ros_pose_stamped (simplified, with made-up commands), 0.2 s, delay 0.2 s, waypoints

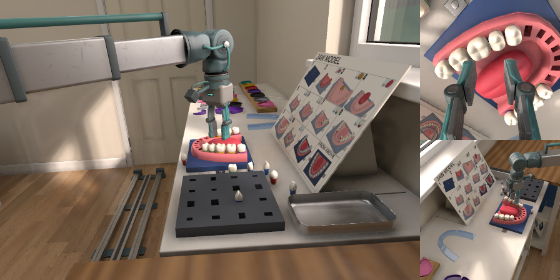R 480 -592 87, 1 0 -100, 65 76 1, 31. Base. Camera -227 -573 338, 93 1 -36, -1 -100 -6
pose: {position: {x: 0.4795, y: -0.5924, z: 0.0873}, orientation: {x: 0.344, y: 0.939, z: 0.002, w: 0.002}}
gripper: {position: 0.0306}
base: {forward: 0.0000, left: 0.0000, turn_left: 0.000}

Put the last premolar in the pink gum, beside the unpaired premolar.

pose: {position: {x: 0.3846, y: -0.6165, z: 0.0672}, orientation: {x: 0.100, y: 0.995, z: -0.001, w: -0.002}}
